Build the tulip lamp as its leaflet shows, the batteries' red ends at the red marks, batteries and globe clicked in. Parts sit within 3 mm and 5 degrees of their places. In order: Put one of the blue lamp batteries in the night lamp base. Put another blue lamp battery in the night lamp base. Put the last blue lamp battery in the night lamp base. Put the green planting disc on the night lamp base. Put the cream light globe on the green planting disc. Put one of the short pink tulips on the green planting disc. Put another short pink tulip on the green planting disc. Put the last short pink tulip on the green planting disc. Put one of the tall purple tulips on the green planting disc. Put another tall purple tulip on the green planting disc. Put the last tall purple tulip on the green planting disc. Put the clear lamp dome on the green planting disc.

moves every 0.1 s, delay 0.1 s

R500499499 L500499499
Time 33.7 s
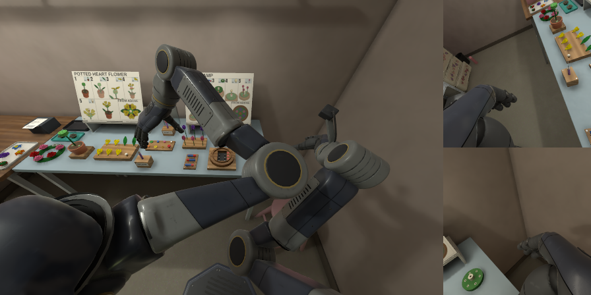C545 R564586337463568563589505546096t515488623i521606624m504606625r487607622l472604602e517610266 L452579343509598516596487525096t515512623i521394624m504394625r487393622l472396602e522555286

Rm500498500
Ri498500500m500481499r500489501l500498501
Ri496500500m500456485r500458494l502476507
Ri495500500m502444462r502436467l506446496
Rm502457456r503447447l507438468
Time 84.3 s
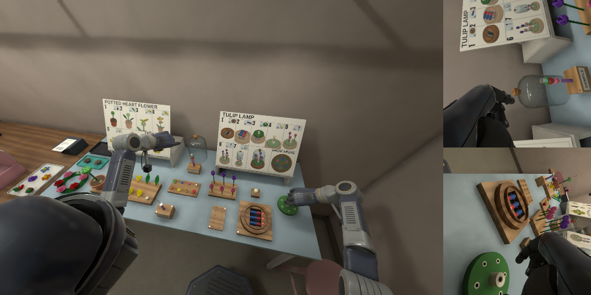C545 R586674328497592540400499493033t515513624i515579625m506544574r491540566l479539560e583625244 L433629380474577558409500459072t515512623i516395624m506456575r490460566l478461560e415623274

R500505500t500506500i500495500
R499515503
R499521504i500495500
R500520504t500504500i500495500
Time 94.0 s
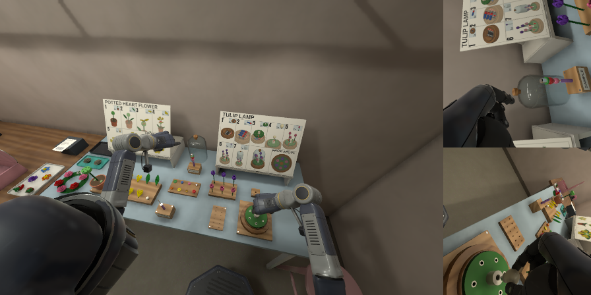C545 R540665313497596528400500491008t514531624i516562625m507545563r490543556l478542551e566634232 L433629380474577558409500459072t515512623i516395624m506456575r490460566l478461560e415623275

hold
R500502499500500501500
R500506499499500503500
R500508499t508536483
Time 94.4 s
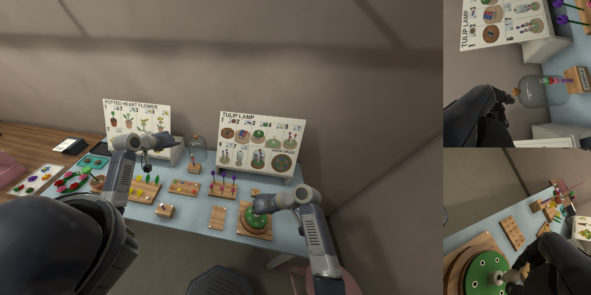C545 R540666313495596527400498491008t514531624i516562625m507545563r490543556l478542551e566634232 L433629380474577558409500459072t515512623i516395624m506456575r490460566l478461560e415623275

R501509500
R500509499
R500509499
R500510499
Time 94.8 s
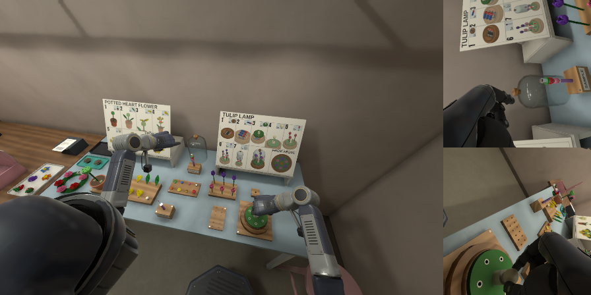C545 R540669314495596527400497491008t517531624i516562625m507545563r490543556l478542551e566634232 L433629380474577558409500459072t515512623i516395624m506456575r490460566l478461560e415623275

R500513499
R500512499t502535484
R500510499
R500505498
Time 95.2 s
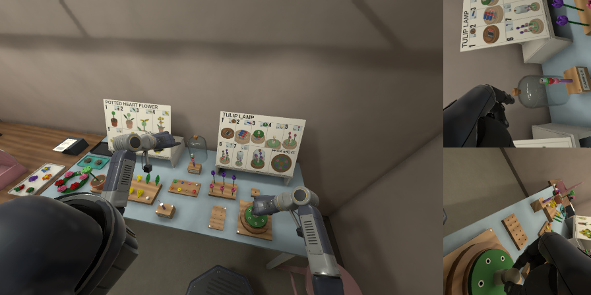C545 R541670315495596528400497491007t516531624i515562625m507545563r490543556l478542551e566634233 L434629380474577558409500459072t515512623i516395624m506456575r490460566l478461560e416623276

R501501498
R501500498
hold
hold
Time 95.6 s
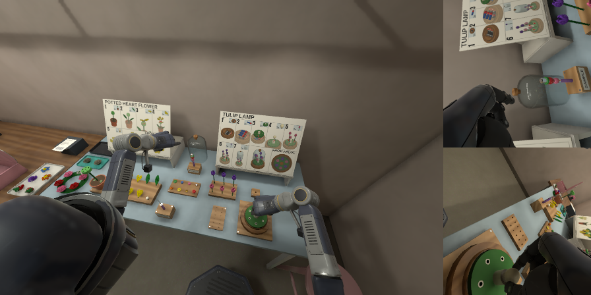C545 R540669314495596527400497491008t516531624i515562625m507545563r490543556l478542551e566634232 L433629380474577558409500459072t515512623i516395624m506456575r490460566l478461560e415623275

hold
R500500498t503532486i506467484
R500499499t502528489i505472487
R501498499500500500500t501524491i504475490
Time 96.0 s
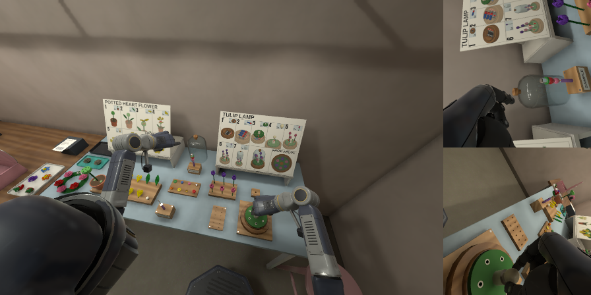C545 R540669314495596527400497491008t516531624i516562626m507545563r490543556l478542551e566634232 L433629380474577558409500459072t515512623i516395624m506456575r490460566l478461560e415623275

R501497499t501522493i503478492
Rt501520493i500479492
Rt505518494i496481492
Ri501483494
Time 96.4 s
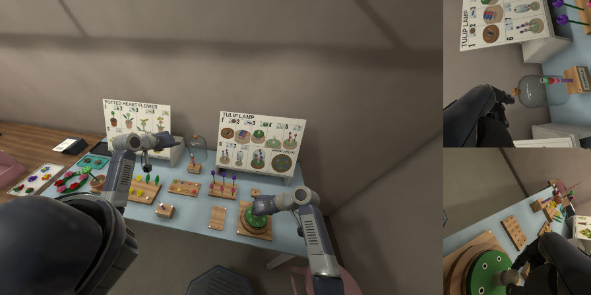C545 R540669314495596527400497491009t514529624i515562625m507545563r490543556l478542551e566634232 L433629380474577558409500459072t515512623i516395624m506456575r490460566l478461560e415623275

Rt504518495
Rt502517495i503484495
Rt501517495
R500500498500501500500t500509498i501492498
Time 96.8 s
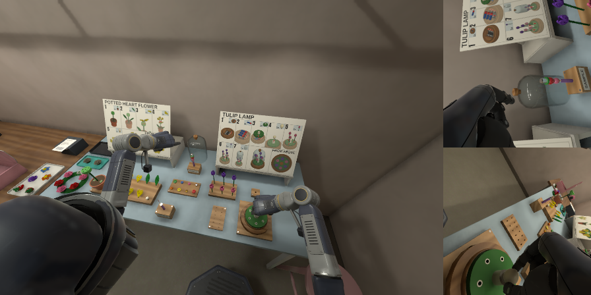C545 R540669314495596527400497491009t517529624i516562626m507545563r490543556l478542551e566634232 L433629380474577558409500459072t515512623i516395624m506456575r490460566l478461560e415623274

R500500498500502500500t500500499i499500500
R500501499499502499500t500498500i499501500
R500501499t500497500i500502500
R500500499500500500500t500497500i500503499
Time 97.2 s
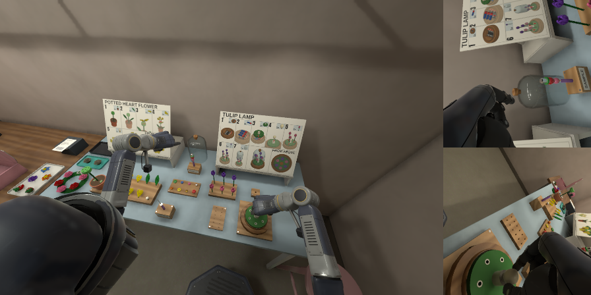C545 R540669314496597526400498494012t517527624i515564626m507545563r490543556l478542551e566634232 L433629380474577558409500459072t515512623i516395624m506456575r490460566l478461560e415623275

Rt500494500i500507499m500500502r500499502l500499501
R500495498t499496500m500497504r500497503l501498505
R500485498m500498507r500498506l500499504e506499503
R496476504501499500500t499500500m500499507r500499504l501498504
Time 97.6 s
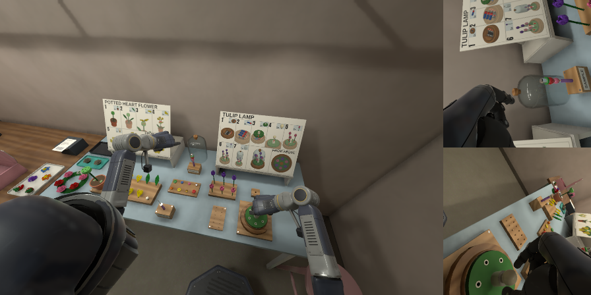C545 R540666313496596526400498494019t516522624i515571625m507543567r490541559l478540554e566634232 L433629380474577558409500459072t515512623i516395624m506456575r490460566l478461560e415623275

R489471513503497500500t499500500m499500506r500500503l500499504
R480474521504495500500m499501505r500500502l501499504
R474482529505495500500m500500502r500500502
R470492534505494500500m500501502r500500502
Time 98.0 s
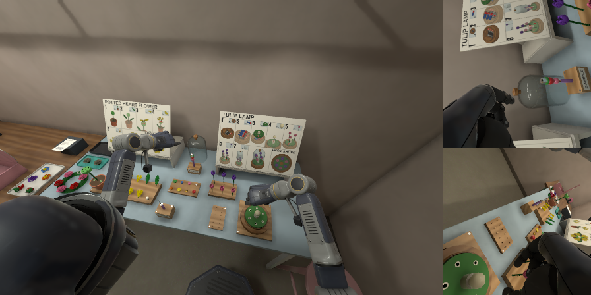C545 R532656323495595531401499487020t516522624i515572625m506543573r490541563l479539558e571630243 L433629380474577558409500459072t515512623i516395624m506456575r490460566l478461560e415623275

R468500535506494501500r500500502l500500501
R469509533506494501500r500500502
R472518531506494501500r500500502
R478523524505495501500
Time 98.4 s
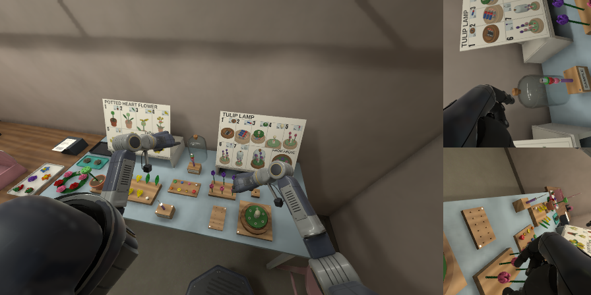C545 R518659339491593537402500478020t515522624i515572625m506543574r490540565l479539559e571624258 L433629380474577558409500459072t515512623i516395624m506456575r490460566l478461560e415623274

R488526514504497501500
R496525505
R500520500
R500512499501500500500
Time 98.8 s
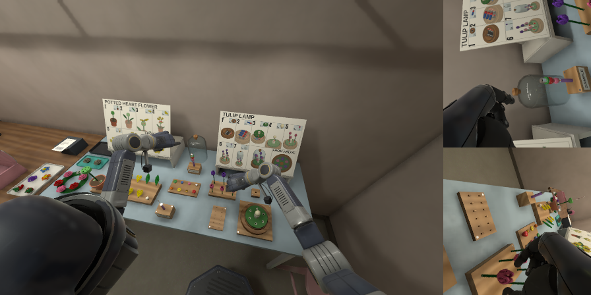C545 R515669343490591539403500475020t515522624i515572625m506544574r490540566l479539559e568623260 L433629380474577558409500459072t515512623i516395624m506456575r490460566l478461560e415623274

R500505499
R501501498
R501500498
hold
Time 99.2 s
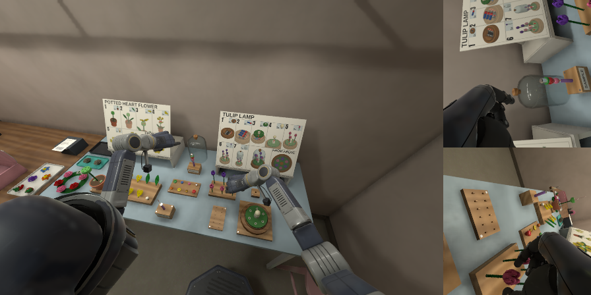C545 R515671343490591540403500475020t515522624i515572625m506544574r490540566l479539559e568624260 L433629380474577558409500459072t515512623i516395624m506456575r490460566l478461560e415623274

R501500499t500505500i500496500
R501501499
R501501499501499501500t500505500
Rt500505500i500496500
R501500498500500500500i500496500
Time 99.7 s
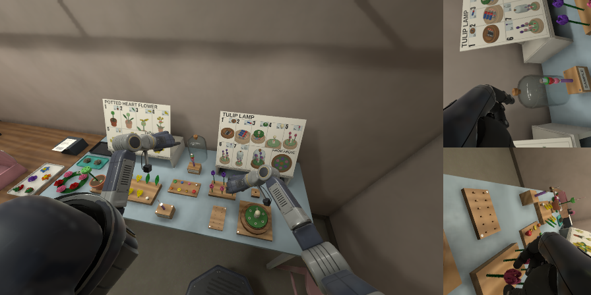C545 R515671343489591541403500474013t516527624i515568625m506544574r490540566l479539559e568624260 L433629380474577558409500459072t515512623i516395624m506456575r490460566l478461560e415623274

Rt499504500i500496500
Rt499500500i499500500
Rt500504499i500496499m500500499
R500498499t501508498i501492498m500500497r500500497l500501498
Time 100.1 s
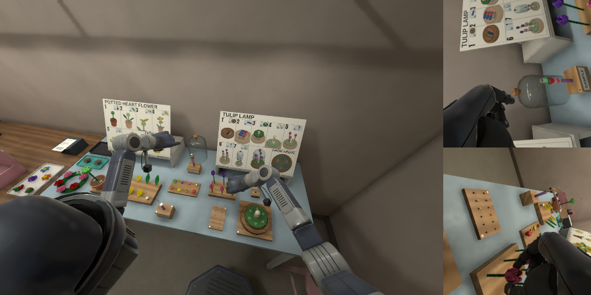C545 R515672343489591540403500475011t515529625i515567625m506544574r490540566l479539559e568624260 L433629380474577558409500459072t515512623i516395624m506456575r490460566l478461560e415623274

R501497499t502511497i502489497l501500497
R501492499t501511497m500500497l501501497
R501485498t501512497i501489497m500500497r500500497l501501498
R504477495t501511497m500500497l501500498
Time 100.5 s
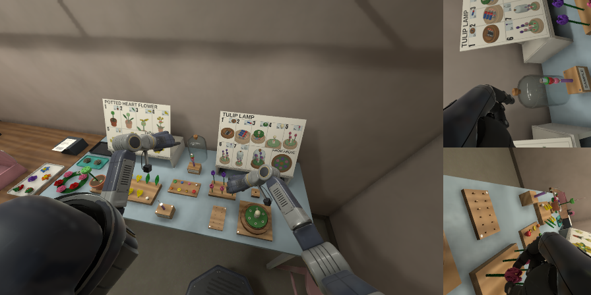C545 R515669343489591540403500475008t515531624i515565625m506544571r490540563l479540557e568624260 L433629380474577558409500459072t515512623i516395624m506456575r490460566l478461560e415623274

R508470490m500500497r500500497l500500498
R513467483m500500497r500500497l500500498
R519468476499500499500
R523473471m500500497r500501497l500501498
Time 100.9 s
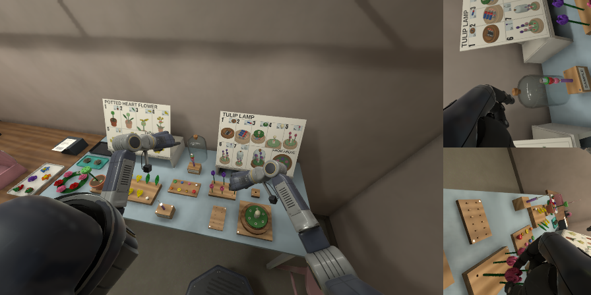C545 R519656337489591540403500475008t515531624i515565625m506544567r490540559l479540554e571625255 L433629380474577558409500459072t515512623i516395624m506456575r490460566l478461560e415623274

R526480467e509508477
R526490467500500499500
R525501469m500501498r499501499l500501498
R519511475
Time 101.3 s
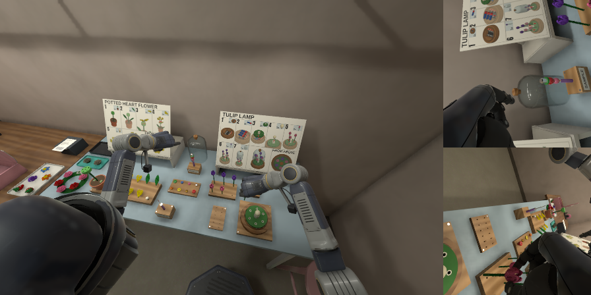C545 R530649324490591541403501475008t516531624i515565625m507544565r491541557l479541552e572630243 L433629380474577558409500459072t515512623i516395624m506456575r490460566l478461560e415623274

R511517486
R504515494r500501499
R501508498499500499500
hold
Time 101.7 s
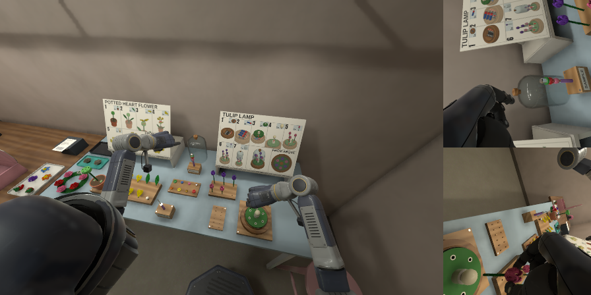C545 R534655319491591540403501475009t516531624i515565625m507545563r490542556l478542551e570632238 L433629380474577558409500459072t515512623i516395624m506456575r490460566l478461560e415623275

hold
hold
R502504499
R503509500
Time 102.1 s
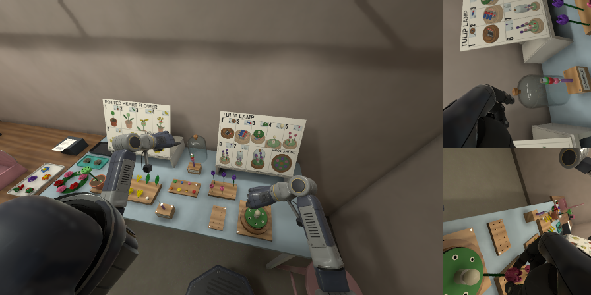C545 R534656319491591540403502475009t516531624i515565625m507545563r490543556l478542551e570632238 L433629380474577558409500459072t515512623i516395624m506456575r490460566l478461560e415623275

R502510500
R501508499
R501507499
R501506499
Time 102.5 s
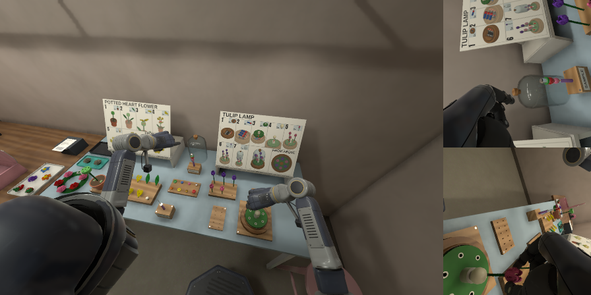C545 R534660319491591540403502475009t516531624i515565625m507545563r490543556l478542551e570632237 L433629380474577558409500459072t515512623i516395624m506456575r490460566l478461560e415623274

R500504498
hold
hold
hold
R500504500498500501500t500506499i501495499
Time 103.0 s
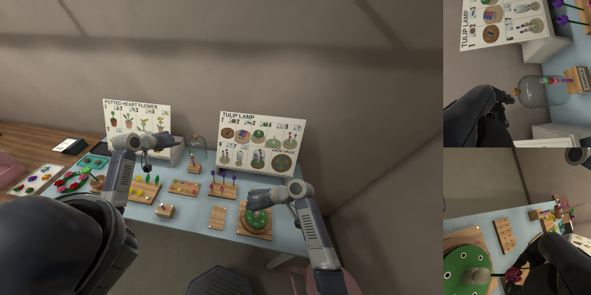C545 R534661319491591540403502475009t515531624i515565625m507545563r490543556l478542551e569633236 L433629380474577558409500459072t515512623i516395624m506456575r490460566l478461560e415623275

R500507501497500502500t499500500i500499500
R500505500t500498500i500501500
Rt500497500i500503500
Rt501497500i500504500
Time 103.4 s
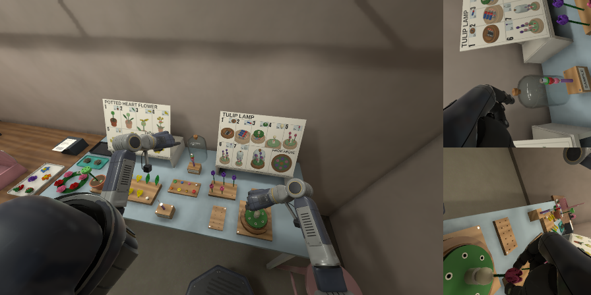C545 R534664319490592537403499475012t515529624i515566625m507545563r490543556l478542551e570632237 L433629380474577558409500459072t515512623i516395624m506456575r490460566l478461560e415623274

R500498499
R501488499t500496500i500501500m500499505r500498503l500499501
R503478497501498501500m500500506r500498506l501498505
R509477488505494502500m500500506r500498506l500498504
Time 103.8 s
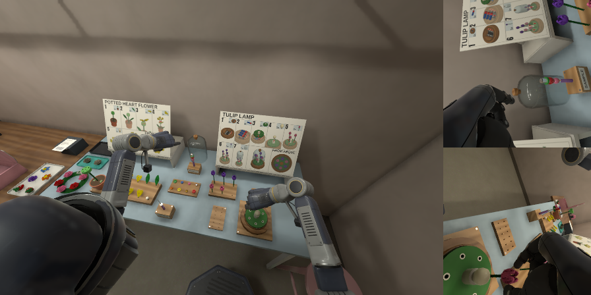C545 R534659319489592538404499474017t515525625i515569625m507544567r490541558l478541552e571632238 L433629380474577558409500459072t515512623i516395624m506456575r490460566l478461560e415623274

R516484479510491503500i500501500m500500506r500500503
R519500477512489504500r500500502l501498503
R517516481512488505500m500499504r500500502
R509526491509490504500m500500502r500499503l501499503
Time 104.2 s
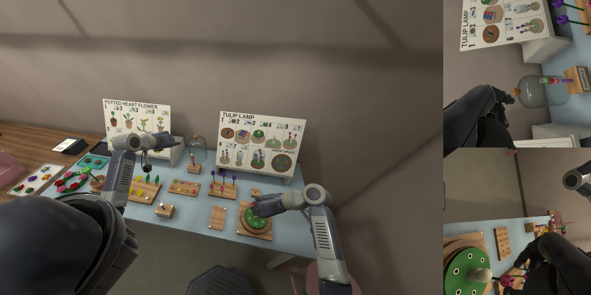C545 R541658312477584550409499459018t515524625i515570625m507544573r490540563l479538557e566634229 L433629380474577558409500459072t515512623i516395624m506456575r490460566l478461560e415623275

R502527500506494503500i500499500r500500502
R499523504503497501500r500500502
R499517504l500501501
R499509501
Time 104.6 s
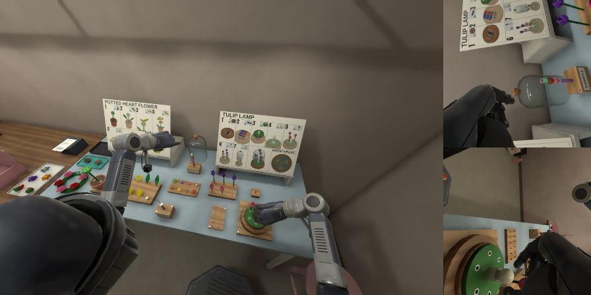C545 R541668313472580553412500453018t515524625i515570625m507544574r490540565l479538558e565635227 L433629380474577558409500459072t515512623i516395624m506456575r490460566l478461560e415623274

Rr500500501
Rl500500501
hold
Rt500505500i500496500
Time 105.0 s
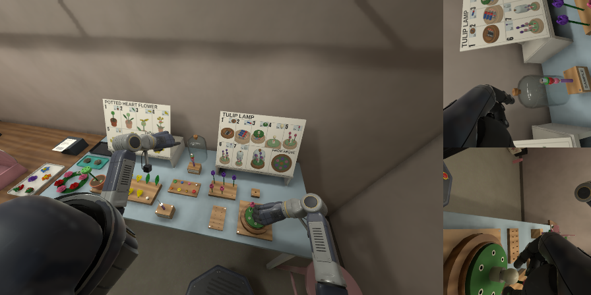C545 R541669313472580553412500453018t515524625i515570625m507544574r490540566l479539560e565635228 L433629380474577558409500459072t515512623i516395624m506456575r490460566l478461560e415623275

R500501499i500495500
R499501499t500505500
Rt500505500i500495500
Rt500500499i500495500
Ri500495500
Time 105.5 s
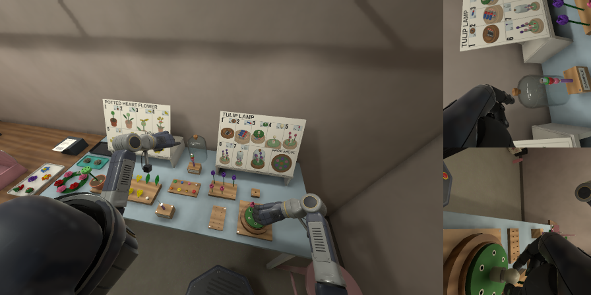C545 R540669313472580553411500453010t515529625i515565626m507544574r490540566l479539560e565635228 L433629380474577558409500459072t515512623i516395624m506456575r490460566l478461560e415623275

Rt500505499i500497499
Rt501511498i501494498m500500498r500500498l500501498
R501500499t501515497i502491497m500500497r500500497l501500497
Ri502490497
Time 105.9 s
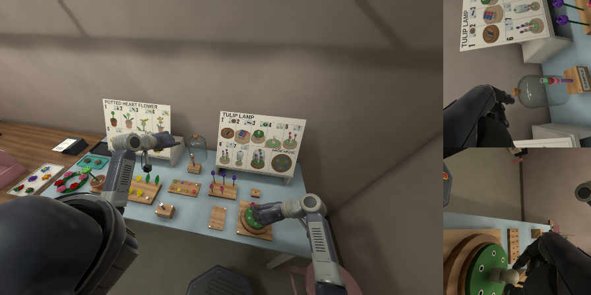C545 R540669313472580553411500453009t515529624i515563625m507544573r490540565l479539559e565635228 L433629380474577558409500459072t515512623i516395624m506456575r490460566l478461560e415623275

Ri502489497m500500497r500500497l501501497
R500500498500498500500m500500497r500500497l501500497
R501500499500497500500m500500497
R501500499500496500500m500500497r500500497l500500498
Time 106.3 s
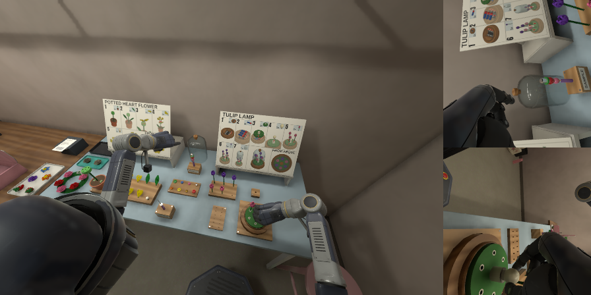C545 R540669313471580552412500452008t515530624i516563626m507544569r490540561l479540555e566634228 L433629380474577558409500459072t515512623i516395624m506456575r490460566l478461560e415623275

R501500499500496500500
Rm500500497r500501497l500501498
R500500499500499500500
Rm500500497l500501498
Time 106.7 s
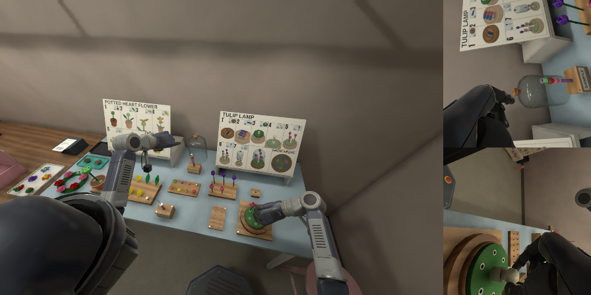C545 R540669313469580551414500448008t515530624i516563626m507544566r491540559l479540553e567634230 L433629380474577558409500459072t515512623i516395624m506456575r490460566l478461560e415623275

Rr499501498
hold
R501499499m500501499l500501499
hold
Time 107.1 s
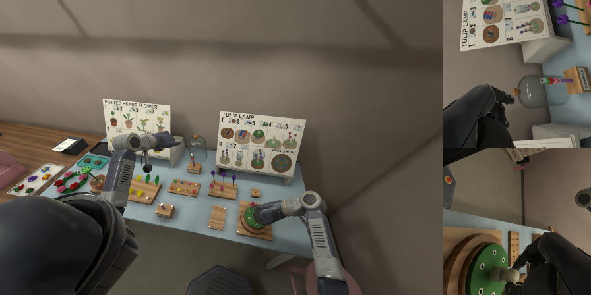C545 R540669313469580551415500448008t515530624i516563626m507544564r490541556l479541551e567634230 L433629380474577558409500459072t515512623i516395624m506456575r490460566l478461560e415623275

R501499500i501488496r500502499
hold
hold
hold
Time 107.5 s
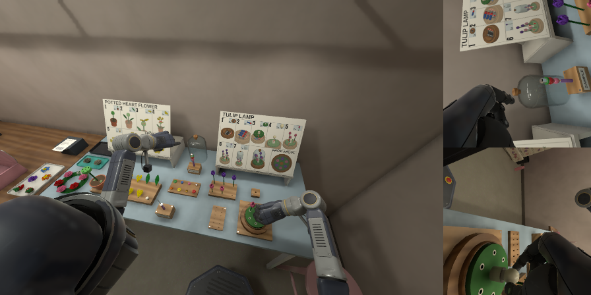C545 R541669313469580551415500448009t515530624i515563625m507545563r490543556l478542551e567634230 L433629380474577558409500459072t515512623i516395624m506456575r490460566l478461560e415623275

R501499498501497500500
R501499498501495500500
R501499499500496500500
hold
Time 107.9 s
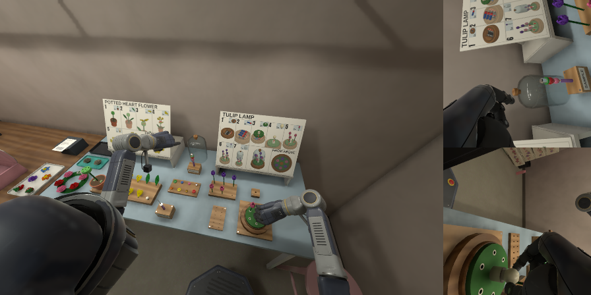C545 R541669313466580550417500444009t515530624i515563625m507545563r490543556l478542551e568634231 L433629380474577558409500459072t515512623i516395624m506456575r490460566l478461560e415623275

hold
hold
Rt501506499i501494499
Rt499500500i500499500
Rt500499500i500502500
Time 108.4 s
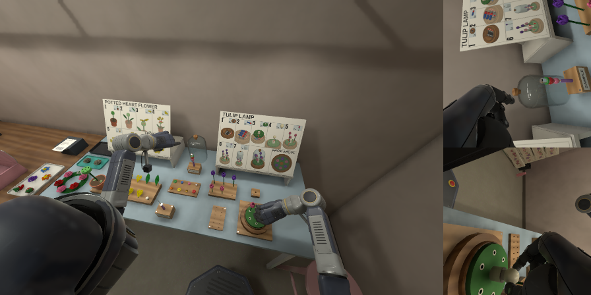C545 R541669313466580549417500444009t515530625i515564626m507545563r490543556l478542551e569634232 L433629380474577558409500459072t515512623i516395624m506456575r490460566l478461560e415623275

R500500499t500497500i500503500
Rt500496500i500504500
Rt500494500i500505500m500500502r500499502l500499501
Rm500499506r500497503l500498505
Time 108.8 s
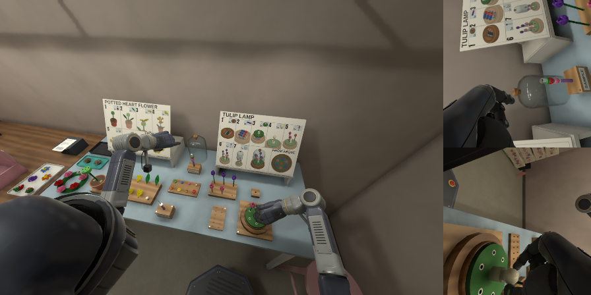C545 R541669313466580549417500444015t515526625i515567626m507545563r490543556l478542551e569634232 L433629380474577558409500459072t515512623i516395624m506456575r490460566l478461560e415623275

Rr500498506l500499504
Rt500499500i500501500m499500506r500499504l501498504
Rm499500506l501499504
Rm499500502r500500502l501499504
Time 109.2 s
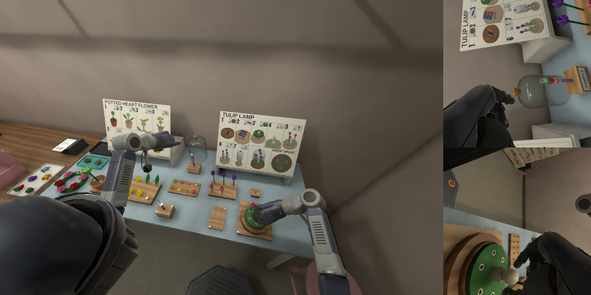C545 R541669313466580549417500444020t515522625i515570626m506544570r490541561l478539555e569634232 L433629380474577558409500459072t515512623i516395624m506456575r490460566l478461560e415623275

Rm500500502r500500502
Rm500500502r500500502
Rm500500502r500500502l500500501
Rm500500502r500500502
Rr500500502
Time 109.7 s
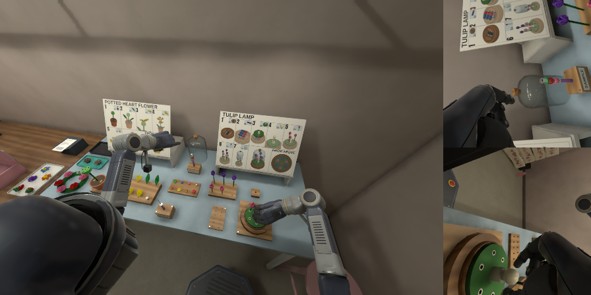C545 R541669313466580549417500444020t515522625i515571626m506544574r490541565l478539559e569634232 L433629380474577558409500459072t515512623i516395624m506456575r490460566l478461560e415623275

hold
R501495497
R503486495
R501478495
R495474499500502500500
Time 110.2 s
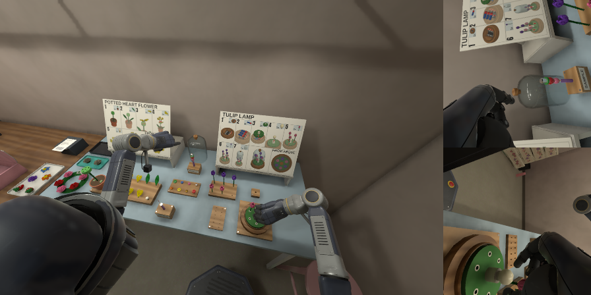C545 R541663312466580550417500444020t515522625i515571626m506544574r490541566l479539559e568634231 L433629380474577558409500459072t515512623i516395624m506456575r490460566l478461560e415623275

R484475508500504501500
R471480520501507501500
R461487528501509500500
R458494532501509500500
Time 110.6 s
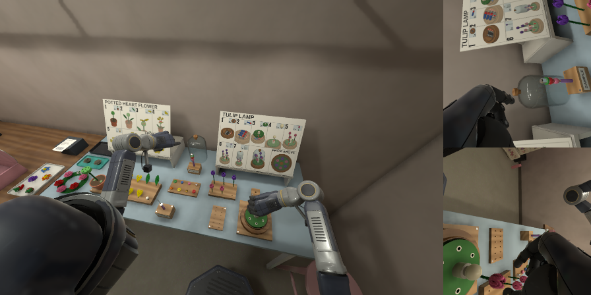C545 R530655320471580553412500452020t515522625i515571626m506544574r490541566l479539559e569632237 L433629380474577558409500459072t515512623i516395624m506456575r490460566l478461560e415623275

R458500533501510501500
R458504533502511501500e500493523
R459509532502510501500
R460515531502510501500
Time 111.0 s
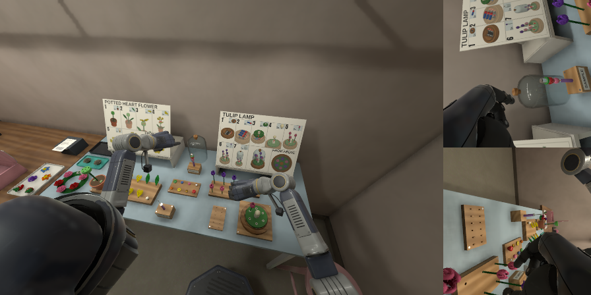C545 R512657336479579557406500466020t515522625i515571626m506544574r490541566l479539559e569629248 L433629380474577558409500459072t515512623i516395624m506456575r490460566l478461560e415623274

R467521526502508501500
R477526518501506500500
R488526510501504500500
R496522503
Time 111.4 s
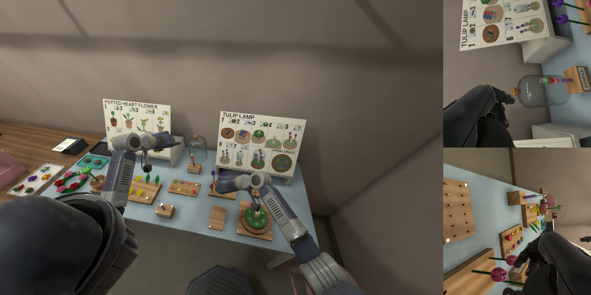C545 R501667345484579559403500475020t515522625i515571626m506544574r490541566l479539559e565627254 L433629380474577558409500459072t515512623i516395624m506456575r490460566l478461560e416623274

R501515499
R502507498
hold
hold
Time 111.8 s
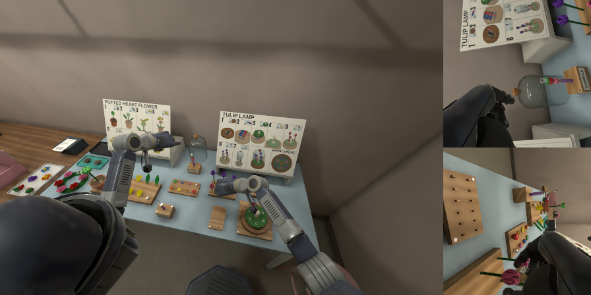C545 R501671345484578560403500475020t515522625i515571626m506544574r490541566l479539559e565627254 L433629380474577558409500459072t515512623i516395624m506456575r490460566l478461560e415623274

hold
R501501499t500506500i500494500
R501502499
Rt500506500i500494500
Rt500506500i500494500
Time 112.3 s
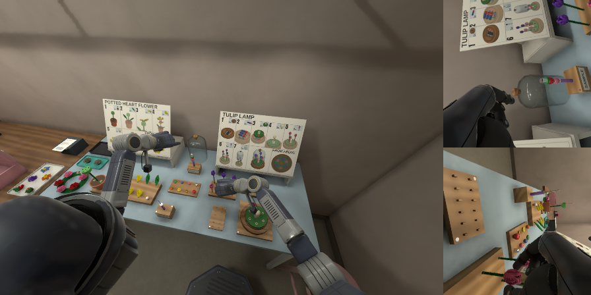C545 R501672345484578560403500475012t515528625i515566626m506544574r490541566l479539559e565627254 L433629380474577558409500459072t515512623i516395624m506456575r490460566l478461560e415623274

Ri500494500
Rt500503499i500496499
Rt501507497i501492497m500500498r500500499l500500499
Rt501512496i502488496m500500497r500500497l501500497
